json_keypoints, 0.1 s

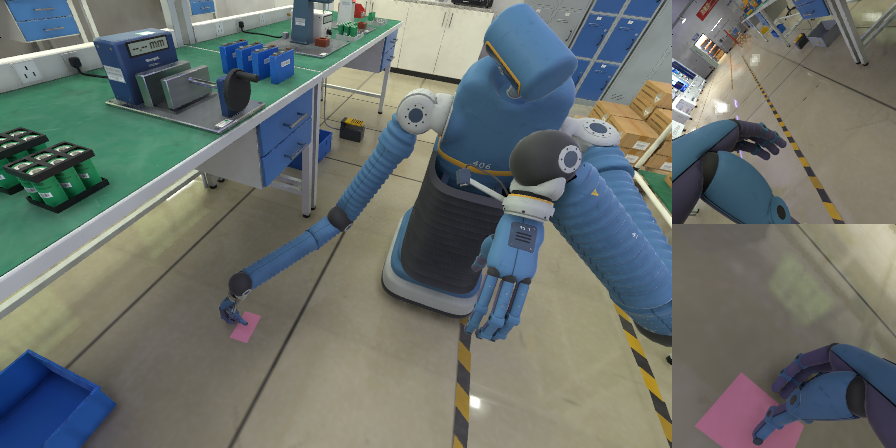R 653 -700 38, 2 32 -95, 7 -95 -32, 42, tips 15 15 145, 23 71 142, 6 72 142, -10 73 137. L 776 -36 769, 0 0 -100, -100 0 0, 116, tips 15 27 139, 23 -111 142, 6 -111 142, -10 -112 137. Camera 1154 -184 1181, -72 -21 -67, -35 93 8
{"right": {"points": [650.7, -738.8, 151.3, 651.1, -671.1, 47.4, 655.6, -729.6, 27.8], "thumb": [14.9, 14.7, 144.8], "index": [22.9, 70.5, 142.0], "middle": [5.8, 72.4, 142.0], "ring": [-10.5, 72.7, 137.5]}, "left": {"points": [776.1, -36.0, 889.0, 708.2, -35.8, 768.8, 844.4, -35.6, 769.1], "thumb": [15.2, 26.8, 138.8], "index": [23.0, -110.9, 142.2], "middle": [6.0, -110.9, 142.1], "ring": [-10.5, -111.6, 137.4]}}

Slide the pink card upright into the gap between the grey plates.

{"right": {"points": [648.7, -742.9, 142.0, 650.6, -670.8, 40.5, 655.8, -732.9, 18.1], "thumb": [14.9, 11.4, 144.1], "index": [22.9, 71.7, 142.2], "middle": [5.6, 72.5, 142.0], "ring": [-10.5, 72.6, 137.5]}, "left": {"points": [776.4, -35.6, 888.1, 708.4, -35.4, 768.1, 844.6, -35.2, 768.2]}}
